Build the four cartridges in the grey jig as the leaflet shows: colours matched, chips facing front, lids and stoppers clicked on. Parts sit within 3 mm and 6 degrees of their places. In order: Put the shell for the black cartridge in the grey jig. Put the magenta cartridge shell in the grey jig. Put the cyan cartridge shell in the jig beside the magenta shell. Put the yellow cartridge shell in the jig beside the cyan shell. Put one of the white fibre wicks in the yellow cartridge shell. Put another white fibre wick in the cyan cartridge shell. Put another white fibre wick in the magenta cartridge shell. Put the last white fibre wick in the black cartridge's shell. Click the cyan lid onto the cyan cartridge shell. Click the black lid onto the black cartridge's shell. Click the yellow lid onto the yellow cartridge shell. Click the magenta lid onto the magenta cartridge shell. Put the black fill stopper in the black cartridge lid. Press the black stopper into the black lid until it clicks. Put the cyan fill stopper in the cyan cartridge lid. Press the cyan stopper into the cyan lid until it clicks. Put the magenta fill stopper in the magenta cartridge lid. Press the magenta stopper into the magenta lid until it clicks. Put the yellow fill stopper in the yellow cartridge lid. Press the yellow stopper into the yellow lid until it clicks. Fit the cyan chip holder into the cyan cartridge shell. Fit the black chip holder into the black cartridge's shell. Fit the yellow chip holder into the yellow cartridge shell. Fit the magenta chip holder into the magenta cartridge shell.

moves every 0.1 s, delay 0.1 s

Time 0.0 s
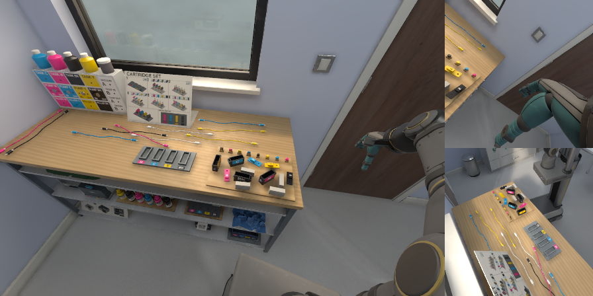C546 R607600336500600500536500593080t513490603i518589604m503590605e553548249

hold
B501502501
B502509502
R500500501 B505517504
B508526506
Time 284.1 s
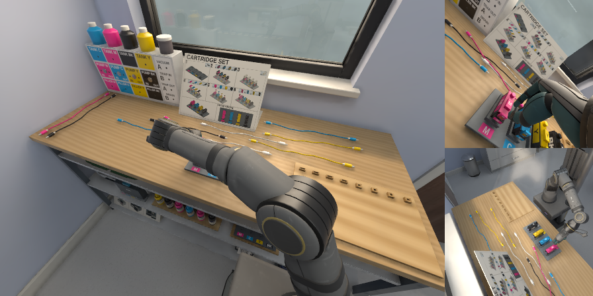C547 R482611352502599510543490590004t512527604i513552606m505537562e532560271

hold
hold
R499499494499499500500i500498500
R496501488496498501500t500501500
R494510483493495501500t501505499i501493498
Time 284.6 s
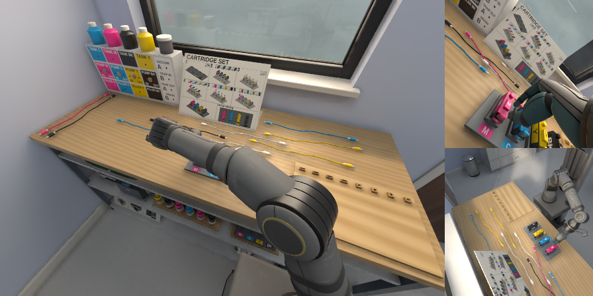C547 R481611352502599510543490590004t512527604i513551606m505537562e532560271

R495520484491494501500t500501500i500497500
R497524488492494501500t500501500i500497499
R499522493t501508497i502492497m500500498
R500515497t500502500i500500501m500500501
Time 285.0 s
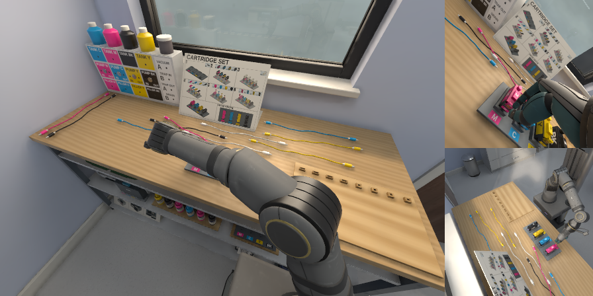C547 R480616347501600502538498593000t513530604i513547605m505537562e532559270

Rt501505499i501495499m500500499
Rt500503499i500496498m500500497
Rt500498501i500501500m500500501
Rt499498501i499504501
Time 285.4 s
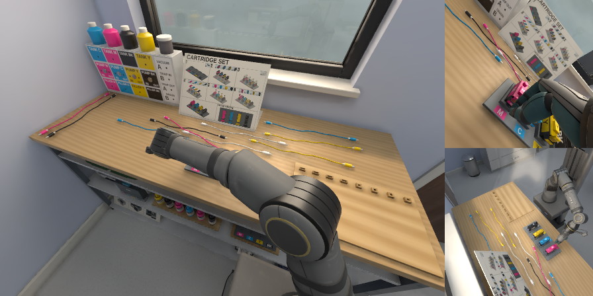C547 R479619346500600500536500593000t513533603i514543604m505537561e532560271

hold
R501499501m500500501
R503499505
R504499509
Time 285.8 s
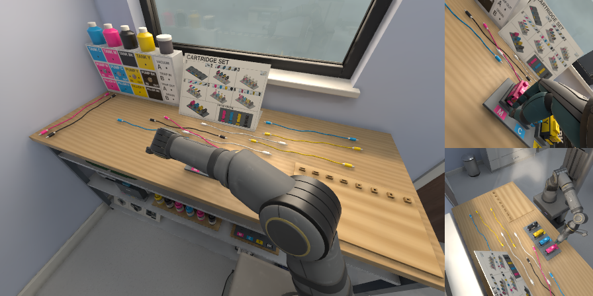C547 R479620346500600500536500593000t513531604i514546605m505537563e532560271

R505500510
R504500508
hold
R501499501
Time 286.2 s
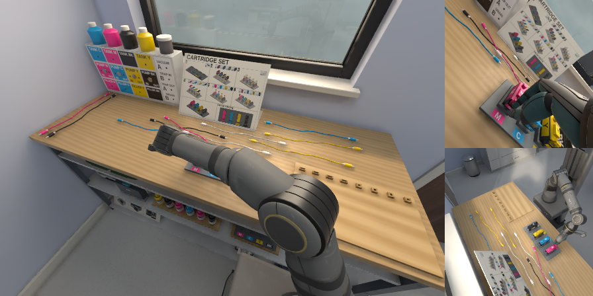C547 R480620348500600500536500593000t512531604i514547605m505537563e532560272

R499499495
R497497490i500502500
R497487489
R498478493i500501500
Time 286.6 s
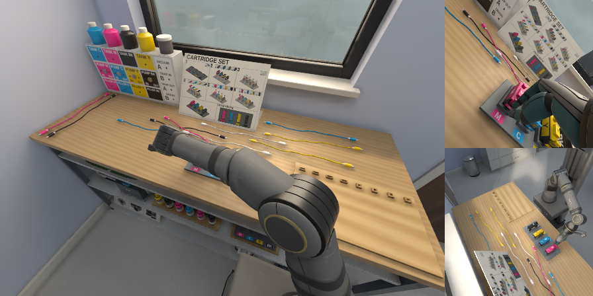C547 R480619348500600500536500593000t512531604i514547605m505537563e532560272

R500478497
hold
hold
hold
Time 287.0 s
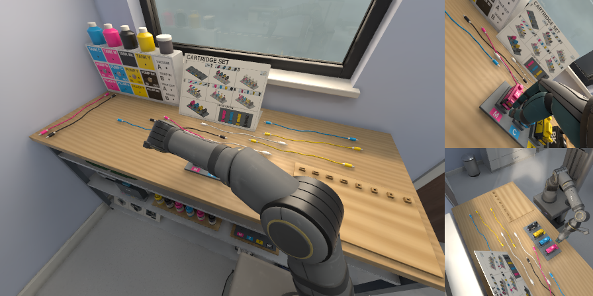C547 R479614346500600500536500593000t512531604i514548605m505537563e533559270

hold
hold
R508495498
R517491494
R535489487
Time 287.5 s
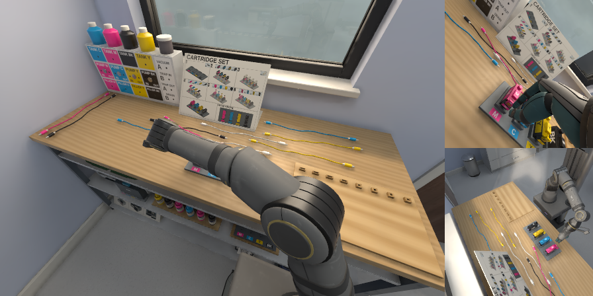C547 R480613346500600500536500593000t512531604i514548605m505537563e533559270

R550490481
R564493475
R573496472
R578500470
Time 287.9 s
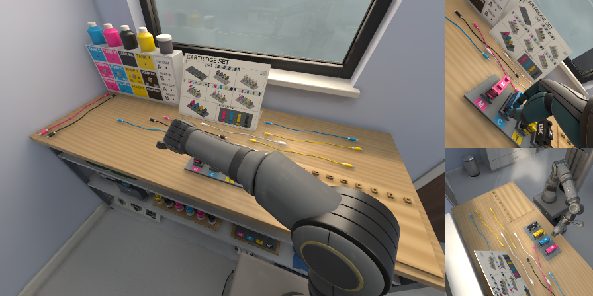C547 R493610341500600501536500593000t512531604i514548605m505537563e541552260

R578504470
R573512471499501500500
R564519475
R545524483
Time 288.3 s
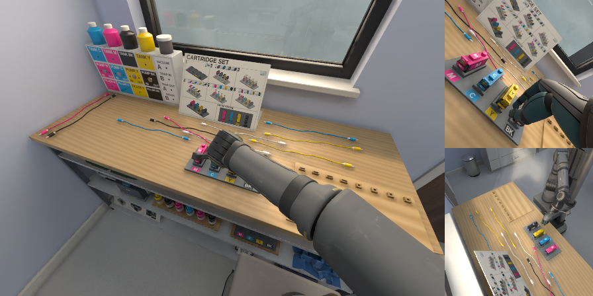C547 R516611331500600501536499593000t512531604i514548605m505537563e550547240

R526525490
R511518496
hold
R502504500
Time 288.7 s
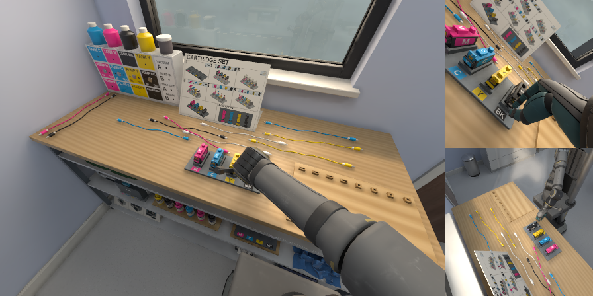C547 R527618327500600500536500593000t512531604i514548605m505537563e552548233

hold
hold
hold
R502500503
R503500506
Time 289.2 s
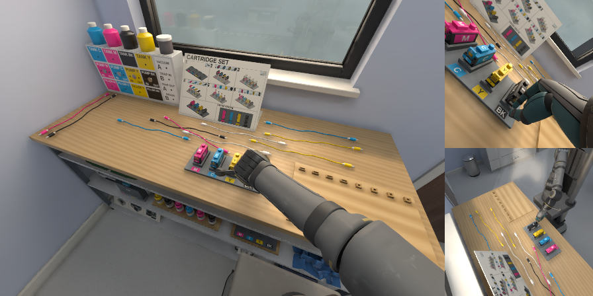C547 R528619327500600500537500593000t512531604i514548605m505537563e552547234

R503500507
R503499506
R502499504
hold
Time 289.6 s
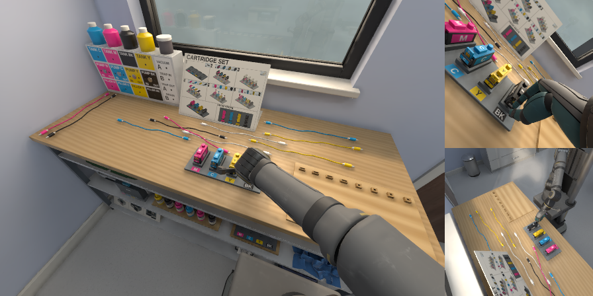C547 R528620328500600500537500593000t512531604i514548605m505537563e552547235

R500500497
R498498493
R498488492
R499478495
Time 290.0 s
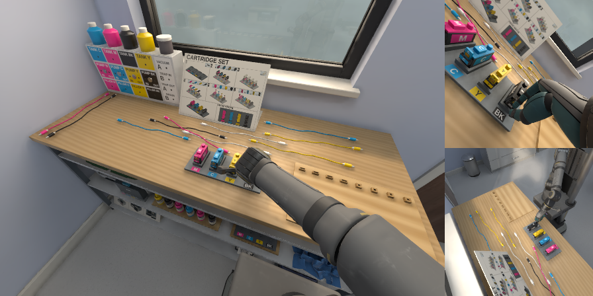C547 R528619328500600500537500593000t512531604i514548605m505537563e552547235

R500479498
R500486500
hold
hold
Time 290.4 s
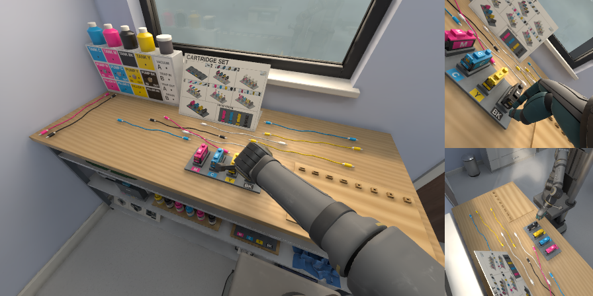C547 R528614327500600500537500593000t512531604i514548605m505537563e552548232

R501499500
hold
R501499500t500496500i499504500
R501493501t500491500i499509500
R501485501t500485500i499514500
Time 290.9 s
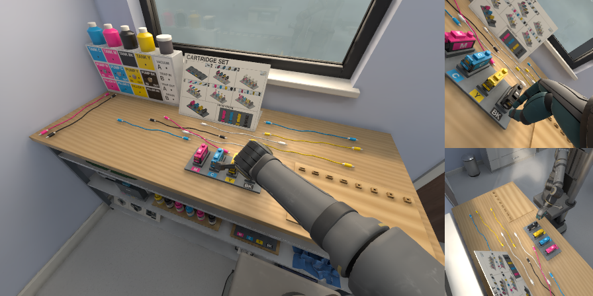C547 R528613327500600500537500593001t512530604i513549605m505537563e552548232

R501471500t500482500i499517500
R500460497t500484500i500516500
R496454487
R492454477
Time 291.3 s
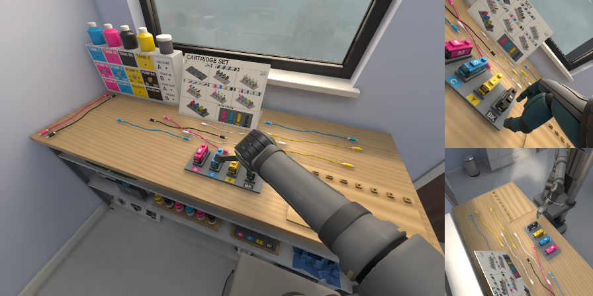C547 R528604326500600500537500593028t512511604i512568605m505537563e553548230

R488463466
R486474461
R487484465
R490491473
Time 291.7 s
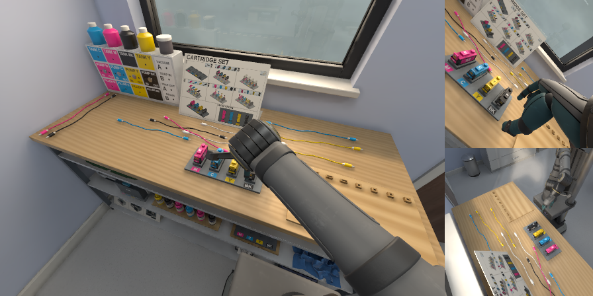C547 R524593316500600500537500593033t512508604i513571605m505537563e555549223

R495496484
hold
R500500497
hold
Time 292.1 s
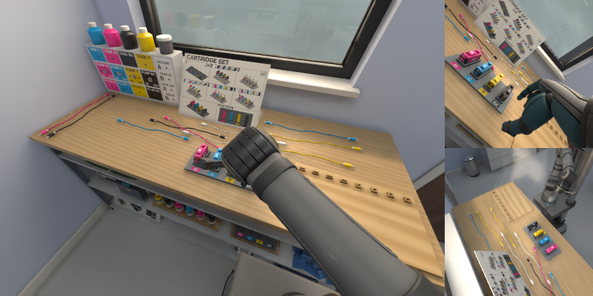C547 R522591311500600500537500593033t512508604i513571605m505537563e556551219

hold
hold
R504499509t500504500i500497500
R508500518t500506500i500495500
R513505532i500495500
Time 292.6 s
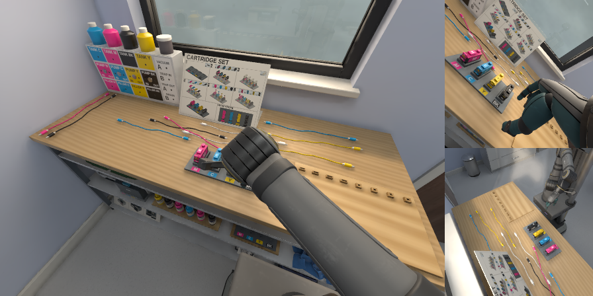C547 R522591311500600500537500593032t512508604i513570605m505537563e556551219

R517513541t500505500i500495500
R516532541t500504500i500495500
R514551533t500504500i500495500
R510562521t500504500i500495500
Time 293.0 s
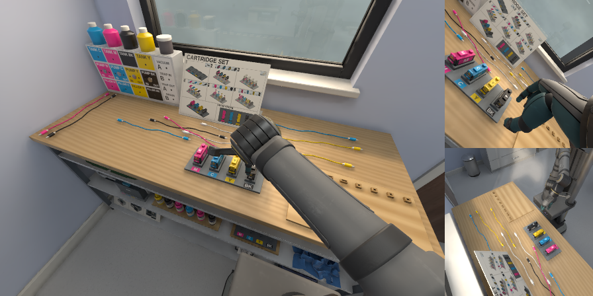C547 R526595322500600500537500593023t512515604i513564605m505537563e554549226

R506562511501499500500t500504500i500495500
R503552505t500504500i500495500
R501538501t500504500i500495500
R501523500t500504500i500495500
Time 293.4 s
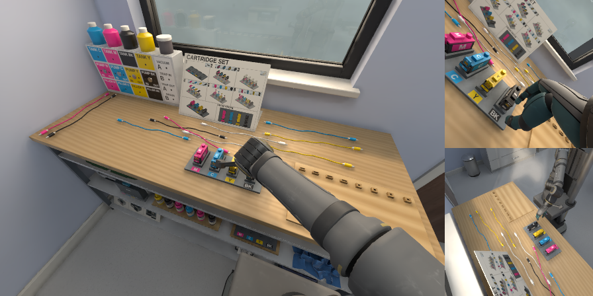C547 R528614327500600500536500593016t513519604i513558605m505537563e552548232

Rt500504500i500495500
Rt500504500i500495500
Rt500504500i500495500
Rt500504500i500495500
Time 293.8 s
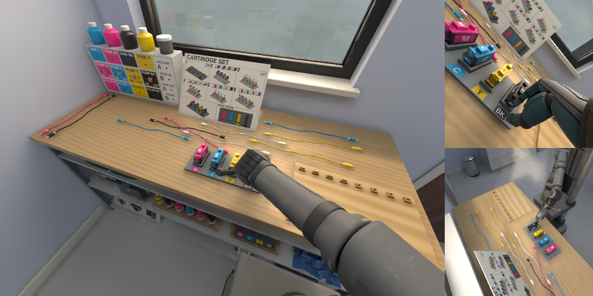C547 R528619327500600500536500593009t513523604i513553605m505537563e552548234

Rt500504500
Rt500504500i500497500
Rt500505500
Rt500503499i501496499
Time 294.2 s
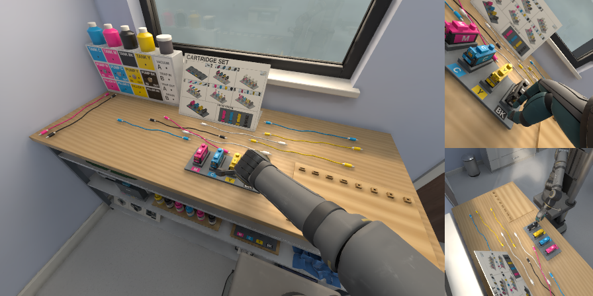C547 R528620327500600500536500593002t513528605i513548606m505537563e552548234

R501500501t500501500i500499500
Rt500501500i500501500
Ri500502500
Ri500501500
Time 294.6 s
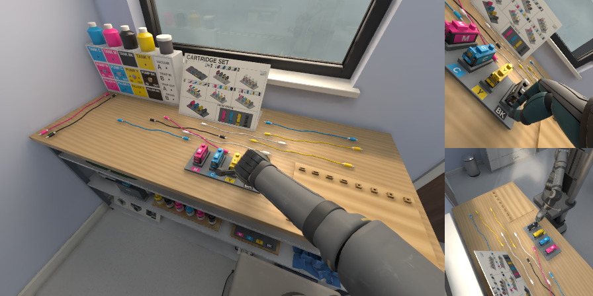C547 R528620327500600500536500593000t513530604i514547605m505537563e552548234

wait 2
R502500503
R504500506
R504500507
R504499507
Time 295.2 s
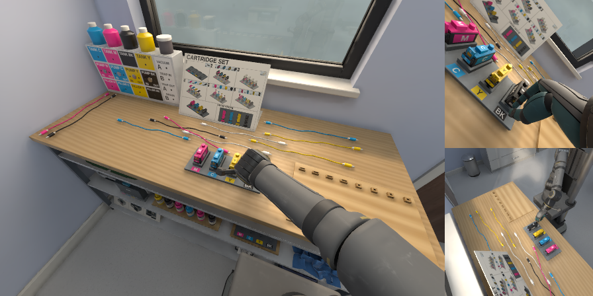C547 R528620328500600500536500593000t513531604i514547605m505537563e551547234

hold
R501500502
R499500496
R498498492
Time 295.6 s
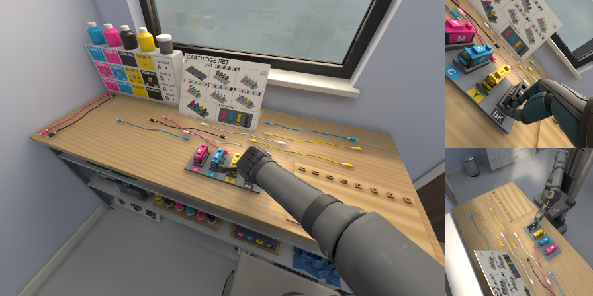C547 R529620330500600500536500593000t513531604i514547605m505537563e551547235

R498488492
R499478495
R500478498
hold
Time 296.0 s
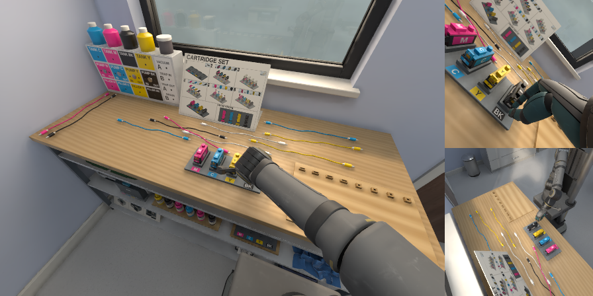C547 R528617327500600500536500593000t513531604i514547605m505537563e552548233

hold
hold
hold
hold
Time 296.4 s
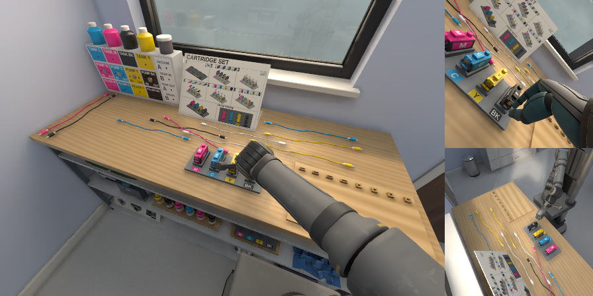C547 R528613327500600500536500593000t513531604i514547605m505537563e552548232

R501493501t500494500i499506500
R501484500t500489500i499512500
R500471499t500484500i499516500
R499460497t500481500i500518500e506501493
R496454488i500514500
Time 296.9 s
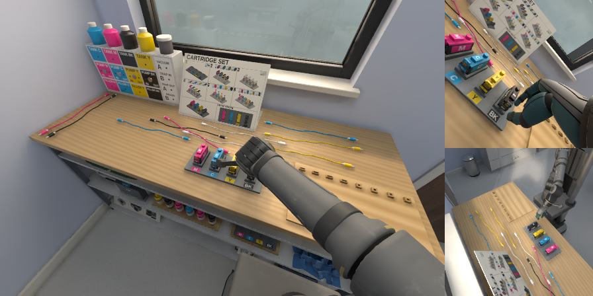C547 R528609327500600500536500593012t513522605i513557605m505537563e552548231

R492454477i500508500
R489463467
R486474461
R488484465
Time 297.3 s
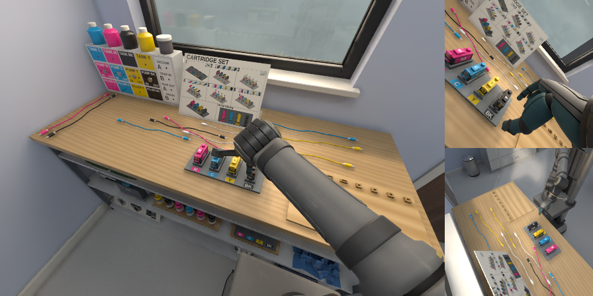C547 R526595321500600501536499593032t513509604i513570605m505537563e555549225

R491491473
R494496483
hold
hold
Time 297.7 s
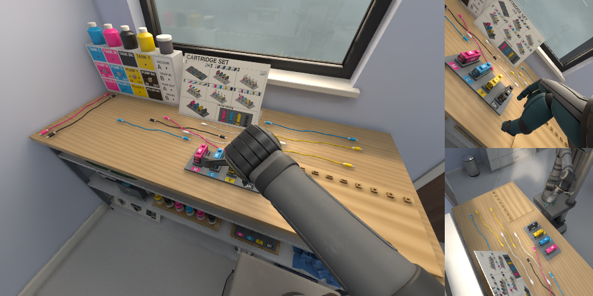C547 R522591312500600501536499593033t513508604i513570606m505537563e556550219

hold
hold
hold
hold
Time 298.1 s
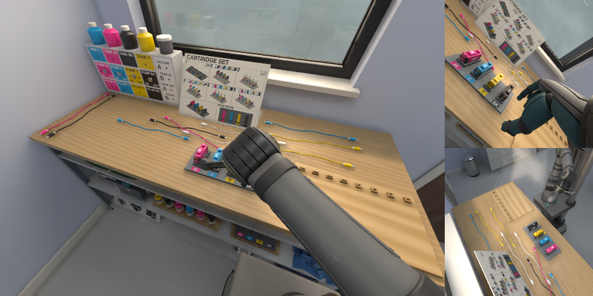C547 R522591311500600500536500593033t513508604i513570606m505537563e556551219

hold
hold
hold
hold
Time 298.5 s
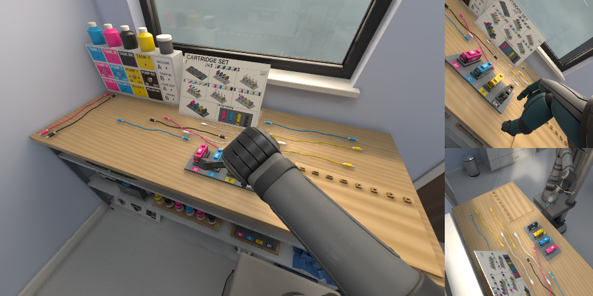C547 R522591311500600500536500593033t513508604i513570606m505537563e556551219

hold
hold
hold
hold
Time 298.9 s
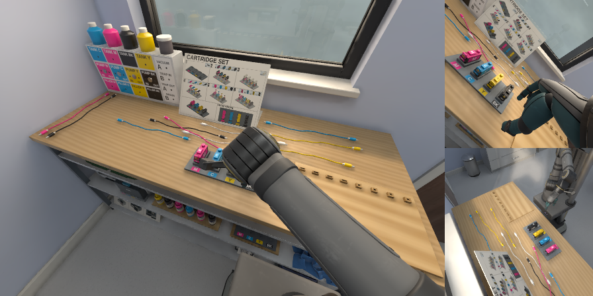C547 R522591311500600500536500593033t513508604i513570606m505537563e556551219

done
